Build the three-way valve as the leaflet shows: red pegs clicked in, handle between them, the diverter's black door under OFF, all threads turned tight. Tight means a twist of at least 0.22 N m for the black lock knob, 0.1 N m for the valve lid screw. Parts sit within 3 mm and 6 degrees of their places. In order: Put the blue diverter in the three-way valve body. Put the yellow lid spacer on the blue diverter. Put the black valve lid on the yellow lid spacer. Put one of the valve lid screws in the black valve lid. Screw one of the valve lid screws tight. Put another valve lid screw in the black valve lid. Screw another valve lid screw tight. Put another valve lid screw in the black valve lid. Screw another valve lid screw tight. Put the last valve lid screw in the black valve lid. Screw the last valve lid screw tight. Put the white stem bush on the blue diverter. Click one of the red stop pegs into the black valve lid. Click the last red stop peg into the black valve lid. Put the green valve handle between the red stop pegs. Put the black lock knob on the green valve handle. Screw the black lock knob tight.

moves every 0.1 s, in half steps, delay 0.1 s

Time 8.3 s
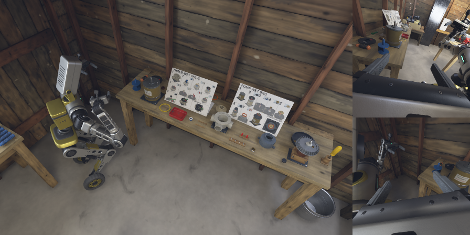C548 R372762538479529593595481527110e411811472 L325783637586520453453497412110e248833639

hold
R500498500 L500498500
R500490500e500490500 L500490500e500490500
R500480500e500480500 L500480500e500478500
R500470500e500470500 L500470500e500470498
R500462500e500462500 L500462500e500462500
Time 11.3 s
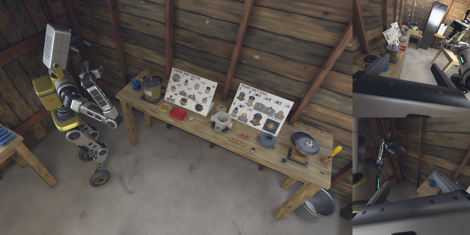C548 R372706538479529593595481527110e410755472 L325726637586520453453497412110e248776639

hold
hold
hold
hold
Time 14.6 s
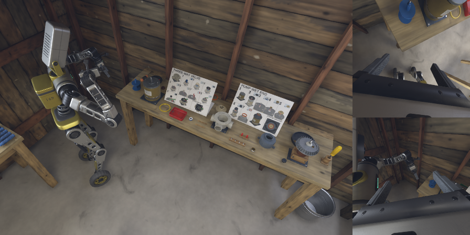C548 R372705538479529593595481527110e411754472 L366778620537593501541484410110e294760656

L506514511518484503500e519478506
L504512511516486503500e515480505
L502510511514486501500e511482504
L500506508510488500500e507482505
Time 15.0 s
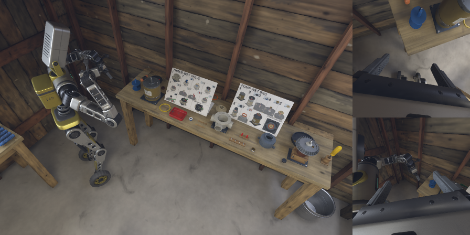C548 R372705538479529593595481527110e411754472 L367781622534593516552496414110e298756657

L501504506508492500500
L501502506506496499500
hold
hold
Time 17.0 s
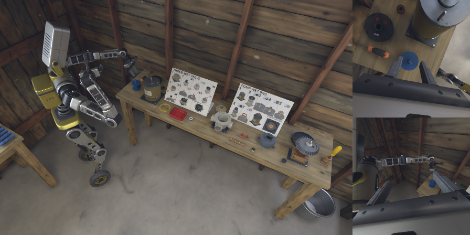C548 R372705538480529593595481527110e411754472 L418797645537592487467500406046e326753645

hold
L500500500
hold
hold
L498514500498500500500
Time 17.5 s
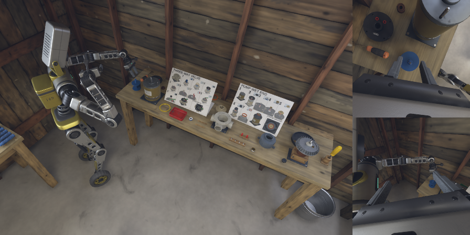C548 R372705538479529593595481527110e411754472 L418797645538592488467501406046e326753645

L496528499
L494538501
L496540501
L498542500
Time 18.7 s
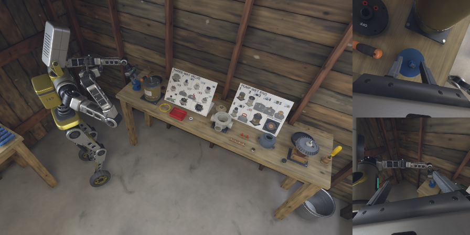C548 R372705538479529593595481527110e411754472 L417817645538592487467500406046e325761642

L500500500500500500460
L500500500500500500463
hold
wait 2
L500478500500494500500
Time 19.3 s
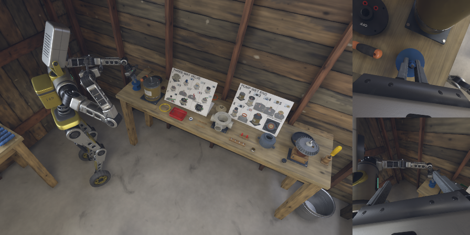C548 R372705538479529593595481527110e411754472 L417817645538592487467500406017e325761642

L500454502500484500500
L497428506500466500500
L492414509500446500500
L486402510500434500500
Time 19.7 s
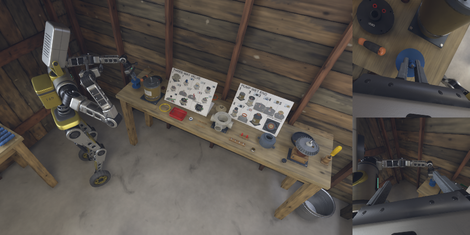C548 R372705538479529593595481527110e411754472 L416805645539592494486500401017e322756646

L478398510498430500500
L467400514498428500500
L458404517500428502500
L446410516500428502500
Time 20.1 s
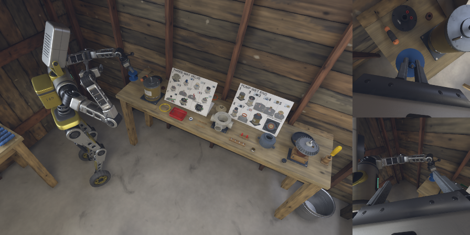C548 R372705538479529593595481527110e411754472 L410784648537592515537500407017e320748650

L436416516500428500500
L423424520500426500500
L413432520500426502500e478456518
L406444521500428502500e465442524
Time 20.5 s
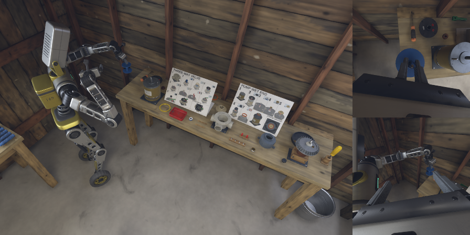C548 R372705538479529593595481527110e411754472 L396766652525592532580499440017e316740654

L401454520500428502500e456438526
L394464521498428502500e447444523
L390474520498428502500e441442519
L388484520498426502500e434440516
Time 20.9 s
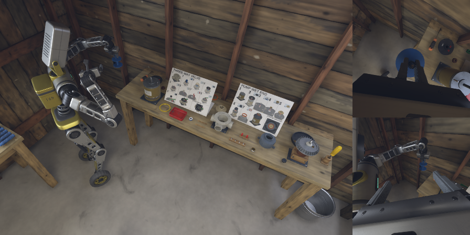C548 R372705538479529593595481527110e410754472 L371756657502592540600499496017e305727659

L387490517498426502500e429440511
L387496517498428502500e424446506
L387502515498428502500e424458502
L389510516498426502500e423472500
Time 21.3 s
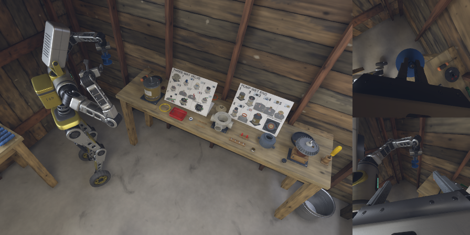C548 R372705538479529593595481527110e411754472 L350755661484592536590499543017e288716661

L392516514498428502500e421482497
L400520512498434502500e425496496
L415522508500440502500e436500494
L438518507500456502500e452500493
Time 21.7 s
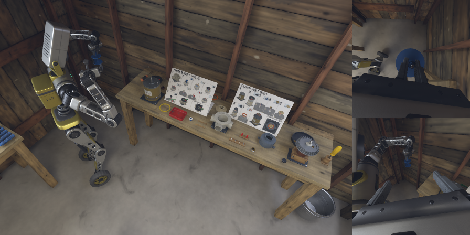C548 R372705538479529593595481527110e410754472 L327759664468592523558500582017e272715660

L461512503498472502500e469498494
L482506501498486502500
L494502501
hold
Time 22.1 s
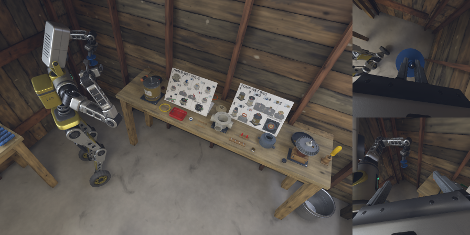C548 R372705538479529593595481527110e411754472 L320761664464592516542501591017e268715659

L500500500500500500500
hold
B500500495
B500500486
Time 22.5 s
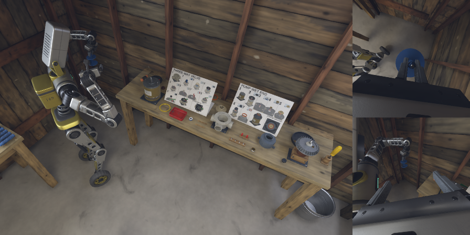C548 R372705537480529593595481526110e410754472 L320761664464592516542501591017e268715659

B500500475
L502498498 B500500465
B500500456
R500500498 B500500448
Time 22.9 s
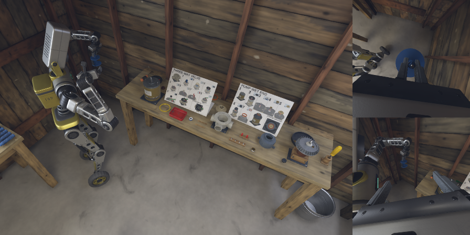C548 R372705530489529595597481517110e403754461 L333761662465592519551501586017e281714662

L502500500 B500500441
B500500435
B500500429
L500498498 B500500425
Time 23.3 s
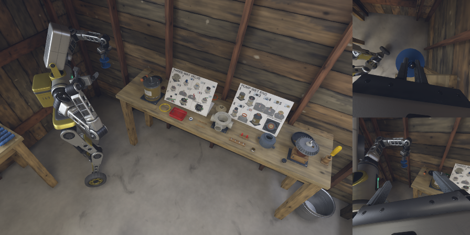C548 R370705515511529595598481495110e387754443 L361761652470592527569501573017e307714664

B500500422
B500500420
B500500420
B500500422
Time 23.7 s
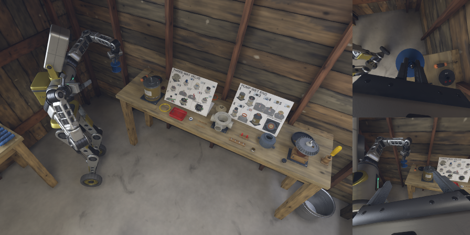C548 R364705501531529591595481474110e362754425 L384761636477592532583501556017e338714659

B500500424
L500500500 B500500428
B500500433
B500500439
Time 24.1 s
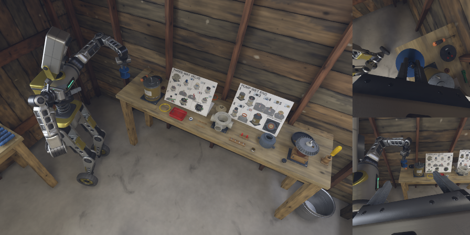C548 R355705488550529582587481454110e337754414 L405761616484592537593501537017e364714648

B500500446
B500500454
B500500463
L500500502 B500500472
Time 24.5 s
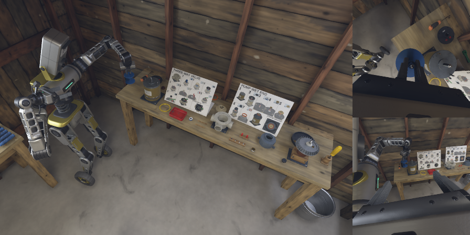C548 R347705481561529574579481442110e319754411 L415761600490592539597501523017e379714638

B500500482
R502500502 L497500504
hold
hold
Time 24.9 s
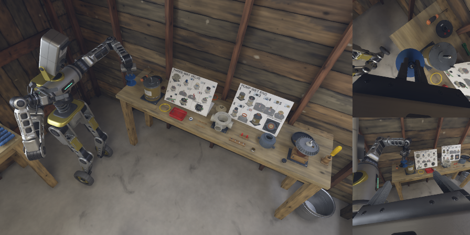C548 R346705480563529572577481439110e315754410 L417761597491592539598501520017e382715636

L500498500
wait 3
B501500500
B505500499
B512500498
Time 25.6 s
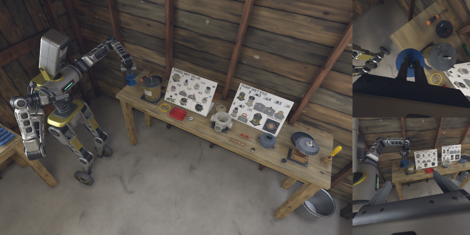C548 R346705480563529572577481439110e316754410 L417761597491592539598501520017e383715636

B519500498
B526500497
B532500496
B538500495
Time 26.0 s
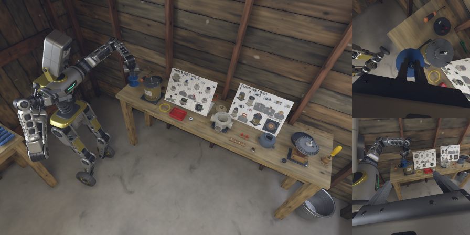C548 R354705476564529571577481439110e325754406 L426761593492592539598501519017e394715631

B543500494
B548499493
B553499493
B558500492
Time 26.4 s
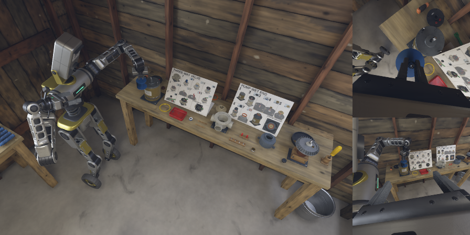C548 R371705468565529570576481437110e341754398 L445761583492592539598501517017e415715622

B562500492
B565500491
B567499491
B569499491
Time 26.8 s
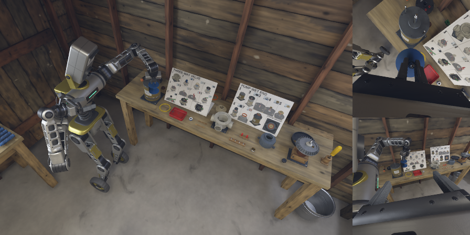C548 R395705457567529568574481435110e364754387 L473761570493592539599501515017e444715609

B571499491
B572500490
B573499490
B573499490
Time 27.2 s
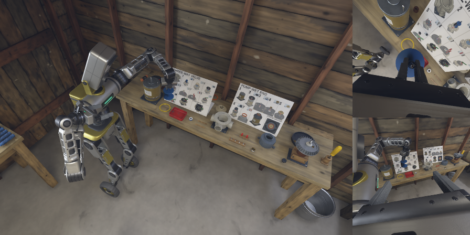C548 R422705443569529566572481433110e389754374 L503761554494592539599501512017e475715593

B572499490
B570500491
B567500491
B564500491
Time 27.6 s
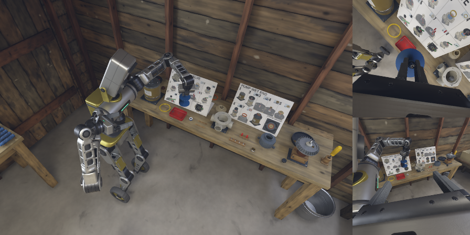C548 R449705428571529564570481431110e413754361 L532761537495592540600501509017e506715577

B561499492
B558499492
B554499493
B549500493
